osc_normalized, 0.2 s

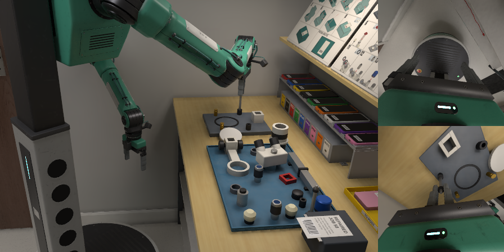R 706 -155 928, -1 0 -100, -90 -44 1, 15. L 269 46 652, 0 0 -100, 0 -100 0, 110. Base. Camera -518 -1132 1494, 62 66 -43, 73 -68 2

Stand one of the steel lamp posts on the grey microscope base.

[0.004, 0.001, -0.033, 0.000, 0.000, 0.000, 1.00, 0.000, 0.000, 0.000, 0.000, 0.000, 0.000, -1.00, 0.000, 0.000, 0.000]
